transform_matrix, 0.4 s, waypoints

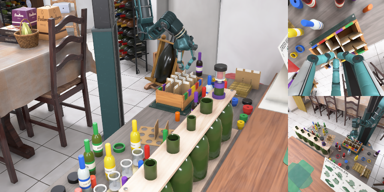R 298 -290 181, 2 -2 -100, -100 0 -2, 10, tips 0 -14 152, 11 6 151, -11 6 152. Base. Camera 181 -1754 751, -5 89 -44, 100 4 -4
matrix: 0.002 -1.000 0.022 0.298 -1.000 -0.002 -0.015 -0.290 0.015 -0.022 -1.000 0.181; gripper: 0.010; thumb: 0.000 -0.014 0.152; index: 0.011 0.006 0.151; middle: -0.011 0.006 0.152
base: 0.000 0.000 0.000

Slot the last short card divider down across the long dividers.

matrix: -0.002 -0.994 0.111 0.458 -0.998 -0.005 -0.066 -0.235 0.066 -0.111 -0.992 0.182; gripper: 0.015; thumb: 0.000 -0.015 0.152; index: 0.014 0.007 0.152; middle: -0.014 0.008 0.152
